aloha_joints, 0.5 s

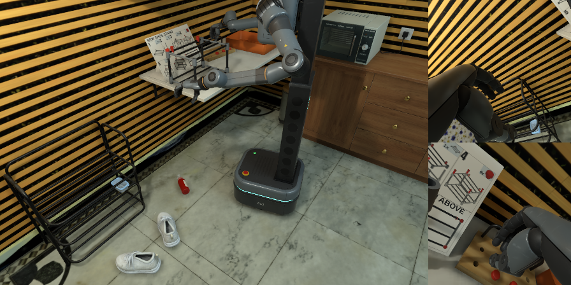R joints 1 56 -20 106 8 -54 66, 582 -422 980, 22 -7 -97, 89 -40 23, 13, tips 17 32 123, 25 62 125, 6 61 125, -14 62 121. L joints -47 47 3 123 6 -12 39, 399 417 955, 40 -1 -92, -92 1 -40, 60, tips 17 -9 124, 27 -85 125, 6 -85 125, -16 -85 121. Torso joints 784. Base. Camera -220 1557 1642, 31 -74 -60, -93 -37 -2
[-0.820, 0.826, 0.051, 2.146, 0.110, -0.211, 0.673, 0.62, 0.017, -0.009, 0.124, 0.027, -0.085, 0.125, 0.006, -0.085, 0.125, -0.016, -0.085, 0.121, 0.010, 0.984, -0.343, 1.842, 0.141, -0.937, 1.156, 0.14, 0.017, 0.032, 0.123, 0.025, 0.062, 0.125, 0.006, 0.061, 0.125, -0.014, 0.062, 0.121, 0.784, 0.000, 0.000, 0.000]

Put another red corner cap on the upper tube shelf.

[-0.821, 0.826, 0.051, 2.145, 0.111, -0.209, 0.673, 0.63, 0.017, -0.008, 0.124, 0.027, -0.085, 0.125, 0.006, -0.085, 0.125, -0.016, -0.086, 0.121, 0.127, 0.978, -0.365, 1.602, 0.345, -0.939, 1.060, 0.47, 0.017, 0.015, 0.123, 0.026, 0.078, 0.125, 0.006, 0.078, 0.125, -0.015, 0.078, 0.121, 0.784, 0.000, 0.000, 0.000]
